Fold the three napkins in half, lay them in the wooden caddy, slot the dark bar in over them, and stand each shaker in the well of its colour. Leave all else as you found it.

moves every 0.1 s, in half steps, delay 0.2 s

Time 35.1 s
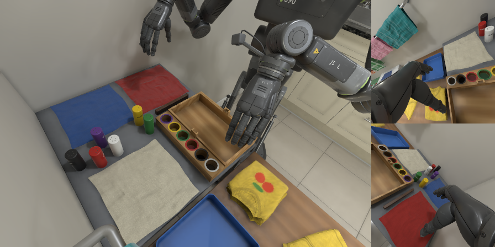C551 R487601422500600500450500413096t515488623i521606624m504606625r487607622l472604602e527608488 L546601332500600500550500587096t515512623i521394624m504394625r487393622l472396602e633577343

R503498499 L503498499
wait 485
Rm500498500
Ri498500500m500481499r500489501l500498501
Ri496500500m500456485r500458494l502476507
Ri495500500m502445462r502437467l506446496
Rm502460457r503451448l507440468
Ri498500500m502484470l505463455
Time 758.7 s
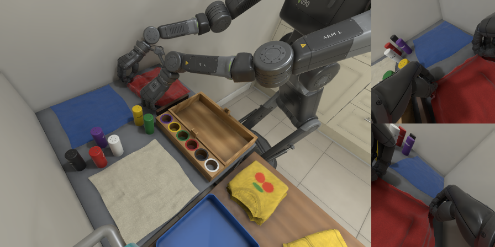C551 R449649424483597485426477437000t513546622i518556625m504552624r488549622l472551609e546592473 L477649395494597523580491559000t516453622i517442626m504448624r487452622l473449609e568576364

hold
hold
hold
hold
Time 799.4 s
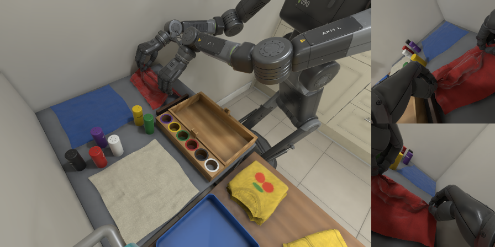C551 R466640439469591473430459441000t518547621i521560626m503553624r487550622l473552609e568606496 L493640407497600501577502564000t517454621i518441626m504447623r487449622l473447609e567574365

R504490498 L503490499
R504482498e500500496 L503484499
R504476500e499500497 L503476499
R503472499 L503472499
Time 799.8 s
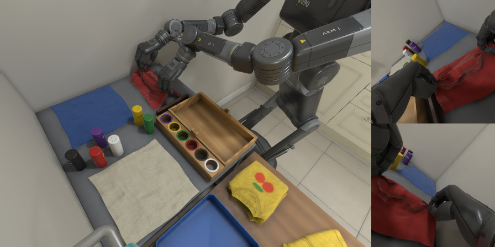C551 R466639439469591473431459441000t518547621i521560626m503553624r487550622l473552609e568606496 L493639407496600501577502564000t517454621i518441626m504447623r487449622l473447609e567574364

R503466499501500498500 L503466499
R503462499 L503464499
R504458500 L503460499e491478492
R504458500 L506458499
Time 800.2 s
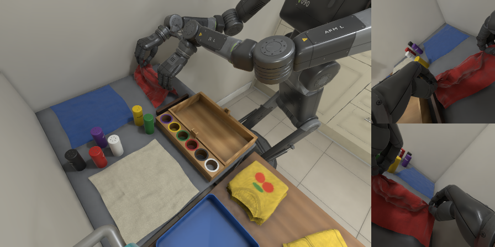C551 R466634439469591474430459441000t518547621i521560626m503553624r487550622l473552609e568606496 L493633407496600502577502564000t517454621i518441626m504447623r487449622l473447609e566572363

R504454500 L504456500
R504456500 L506456502
R507456497 L508456498
R510458495 L510458495
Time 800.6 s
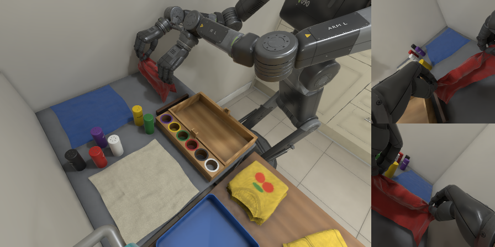C551 R466626439469592474430460441000t518547621i521560626m503553624r487550622l473552609e567605497 L494626407496600501577502564000t517454621i518441626m504447623r487449622l473447609e565568361

R513460491 L513462491
R515464491 L515464491
R516468489 L515468491
R515472491 L514472490
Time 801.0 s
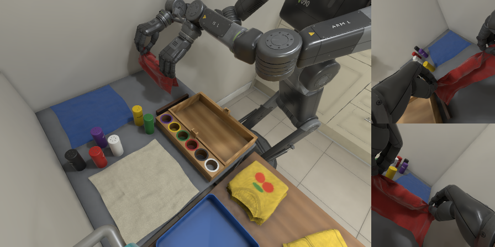C551 R468618439469592474430460441000t518547621i521560626m503553624r487550622l473552609e566604498 L496618406496600501577502564000t517454621i518441626m504447623r487449622l473447609e564565358

R513476491 L514478490
R510480492 L512482493e498486489
R506488494 L508488495e497488493
R505494496
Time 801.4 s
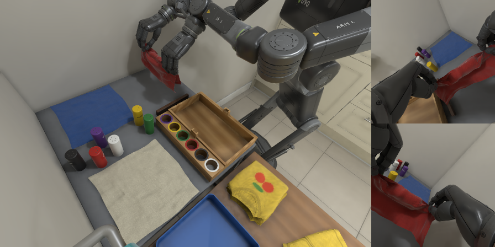C551 R470613437469591474430460441000t518547621i521560626m503553624r487550622l473552609e566604498 L498613405496600502577502564000t517454621i518441626m504447623r487449622l473447609e564564354

hold
hold
hold
hold
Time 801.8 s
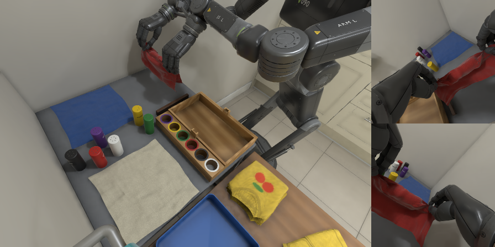C551 R471613437469592474430460441000t518547621i521560626m503553624r487550622l473552609e566604498 L498612405496600501577502564000t517454621i518441626m504447623r487449622l473447609e564562353

hold
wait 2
L504498498
R506496494 L507496493
R512494489 L513496487501500498500
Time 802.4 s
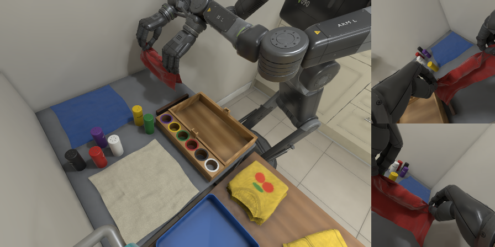C551 R471613437469592474430460441000t518547621i521560626m503553624r487550622l473552609e566604498 L498612405496600501577502564000t517454621i518441626m504447623r487449622l473447609e564562353

R518494483 L516494482
R519494481503500499500 L520494480502500497500
R520492480504500498500 L522494476502500497500
R522492476 L525494476505500496500
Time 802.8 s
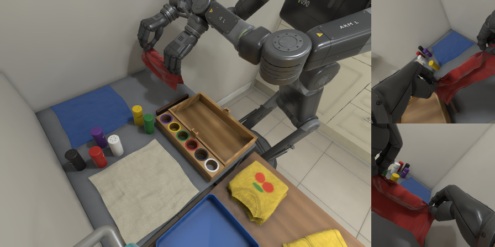C551 R473612434469592474430460441000t518547621i521560626m503553624r487550622l473552609e567605497 L500612402497600502577501564000t517454621i518441626m504447623r487449622l473447609e564562351

R524492473502500497500 L527494472
R528492471502500497500 L529492469503500495500
R529492469502500497500 L532494466503500495500
R532494468503500495500 L533494464504500493500
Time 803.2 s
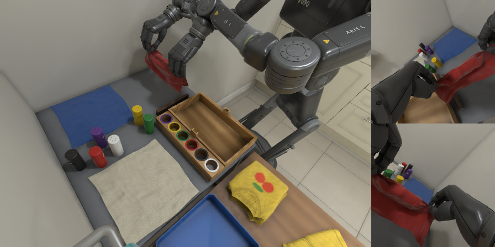C551 R477611430471593476429463440000t518547621i521560626m503553624r487550622l473552609e567606495 L505611397499600504577498564000t517454621i518441626m504447623r487449622l473447609e567563344

R533496467505500496500 L535496463504500493500
R534496465506500494500 L536496462506500494500e523500453
R536496462507498493500 L539498458506500494500e525498450
R538496460505500492500 L540498457507500493500
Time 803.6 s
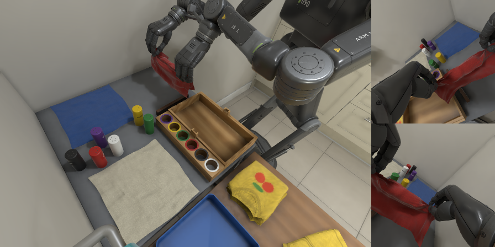C551 R483611424474594478428466439000t518547621i521560626m503553624r487550622l473552609e568607492 L512610390504600507577493563000t517454621i518441626m504447623r487449622l473447609e570564336

R539496458505500492500 L540498457508500491500
R539496458506500490500e499504461 L541498455509500489500
R540496457509498489500 L541500455509500489500
R540498457509500489500 L541500455508500491500
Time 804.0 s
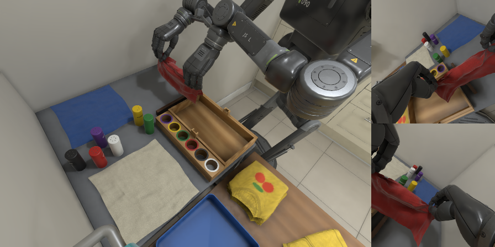C551 R490611416480596482427473438000t518547621i521560626m503552624r487550622l473552609e568608486 L519610382509599512576485563000t517454621i518441626m504447623r487449622l473447609e576564326

R541498458509500489500e486494474 L544500454508500491500
R541498458508500488500e475486487 L544498454508500491500
R540498459508500488500e469482492 L542500456508500491500
R539498461509500489500e471482489 L541500458508500491500
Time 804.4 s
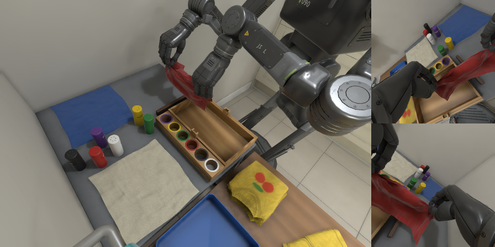C551 R498611407487598488425482436000t518547621i521560626m503552624r487550622l473552609e567608479 L527610373515597518575477562000t517454621i518441626m504447623r487449622l473447609e584565317

R539500461509500489500e478486479 L540500459507500493500
R539498461506500490500e478486479 L540498459504500493500
R538500463505500492500e477486483 L542500460504500493500
R536500466505500492500e476482489 L540500464503500495500
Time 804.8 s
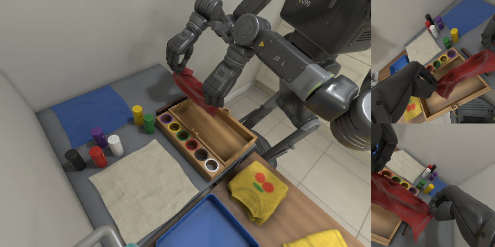C551 R506611399495600494424492435000t518547621i521560626m503552624r487550622l473552609e562605477 L536611365520595524574469560000t517454621i518441626m504447623r487449622l473447609e593564308

R537500469504500493500e475480491 L538502467503500495500
R535502470506500494500e474480493 L537502469
R533504474505498496500e475482494 L534504472502500497500
R531502474503500495500e477480492 L532504473
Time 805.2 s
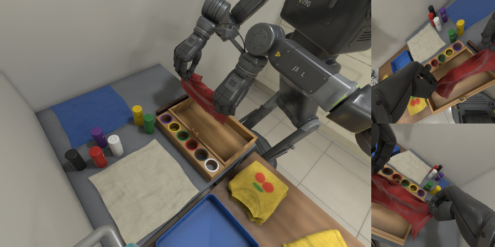C551 R514611392500600497424498435000t518547621i521560626m503552624r487550622l473552609e557602474 L543611358523594526572465560000t517454621i518441626m504447623r487449622l473447609e602563301

R528502478503500495500e478482493 L530502476501500498500
R527504480e488488490 L528502478501500498500
R525504483502500497500 L525502483
R521502485502500497500 L522502483501500498500
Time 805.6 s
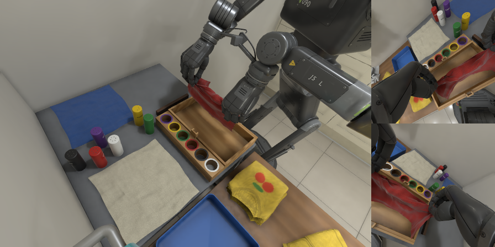C551 R520612387503600501424503435000t518547621i521560626m503552624r487550622l473552609e553598472 L549612352525593527572464559000t517454621i518441626m504447623r487449622l473447609e610562297

R519502489 L520502487
R515500491501500498500 L516502489
R510500495 L510500495
hold
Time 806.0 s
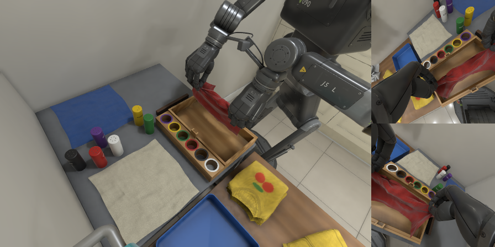C551 R524613383505600502424505435000t518547621i521560626m503552624r487550622l473552609e553598469 L554613349525593528572463559000t517454621i518441626m504447623r487449622l473447609e615561295

hold
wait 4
R504500505 L505500503
R506504509 L507502507
R510506511 L511506509
